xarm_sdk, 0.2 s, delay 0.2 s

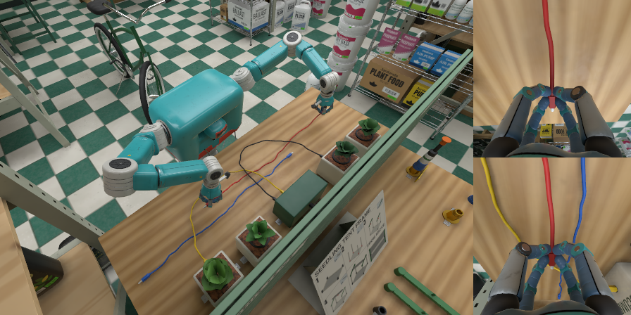R 366 -259 894, -1 -17 -99, 69 -72 11, 12, tips 0 -11 121, 10 0 120, 0 14 122, -15 0 122. L 418 524 896, 4 15 -99, -80 -59 -12, 11, tips 0 10 122, 10 0 122, 0 -14 123, -15 0 123. Base. Camera 770 -479 1791, -43 41 -80, 72 69 -3
right.set_servo_cartesian([365.7, -259.3, 893.6, 173.5, 7.1, 43.1])
right.set_gripper_position(83)
right.move_thumb(0.0, -11.3, 120.7)
right.move_index(10.1, 0.0, 119.9)
right.move_middle(0.0, 14.5, 121.8)
right.move_ring(-14.9, 0.0, 122.0)
left.set_servo_cartesian([417.9, 524.4, 896.4, -173.2, 5.7, -53.2])
left.set_gripper_position(71)
left.move_thumb(0.0, 10.1, 122.2)
left.move_index(10.3, 0.0, 122.3)
left.move_middle(0.0, -13.8, 122.8)
left.move_ring(-14.6, 0.0, 122.8)
base.move(0.0, 0.0, 0.0)

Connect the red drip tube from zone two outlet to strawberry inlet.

right.set_servo_cartesian([389.6, -186.4, 930.6, 173.8, 6.8, 62.8])
right.set_gripper_position(0)
right.move_thumb(0.0, 1.5, 113.2)
right.move_index(-8.8, 0.0, 107.6)
right.move_middle(0.0, -8.5, 107.3)
right.move_ring(9.0, 0.0, 106.1)
left.set_servo_cartesian([436.0, 513.0, 927.1, -173.2, 6.0, -72.3])
left.set_gripper_position(0)
left.move_thumb(0.0, -13.7, 105.3)
left.move_index(-22.6, 0.0, 94.4)
left.move_middle(0.0, 20.7, 94.6)
left.move_ring(20.0, 0.0, 95.7)
base.move(-0.1, 0.0, 0.0)
